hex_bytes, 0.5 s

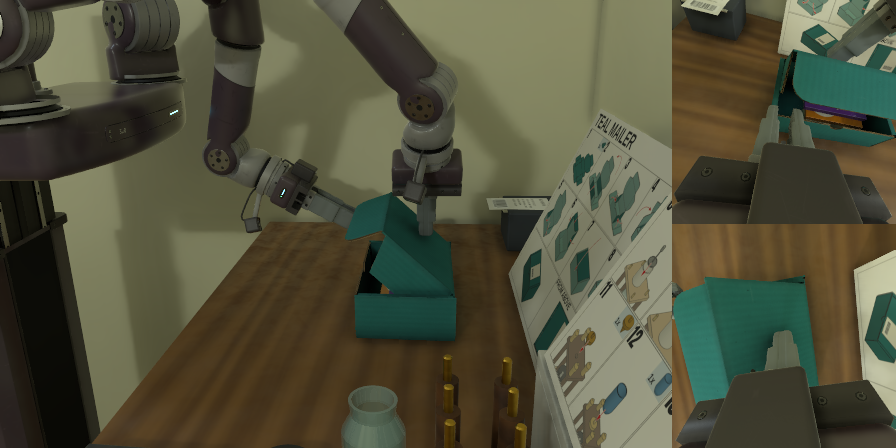R 124 299 889, 5 91 41, 99 0 -13, 0. L 7 312 979, 87 48 -12, -13 -2 -99, 16. Base. Camera 1225, -1 31 95, 100 4 0

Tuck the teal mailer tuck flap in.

7EF7E8810800800800FFF8749AF67E8024C2833FFF800800800
